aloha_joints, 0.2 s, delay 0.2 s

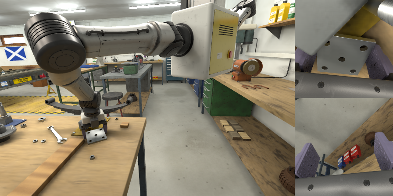R joints 20 125 -21 138 115 -68 31, 275 -415 336, 0 0 -100, 0 -100 0, 94. L joints 53 92 -98 122 58 -45 26, 289 466 23, 15 -4 -99, -28 -96 -1, 84. Torso joints 440. Base. Camera -347 710 383, 70 -65 -30, -69 -72 -4
[0.924, 1.603, -1.707, 2.131, 1.012, -0.782, 0.461, 0.89, 0.348, 2.182, -0.374, 2.416, 1.999, -1.181, 0.538, 1.00, 0.440, 0.000, 0.000, 0.000]

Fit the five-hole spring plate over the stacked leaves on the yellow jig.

[0.927, 1.656, -1.694, 2.193, 1.014, -0.801, 0.460, 0.78, 0.346, 2.181, -0.373, 2.417, 1.999, -1.180, 0.540, 1.00, 0.440, 0.000, 0.000, 0.000]
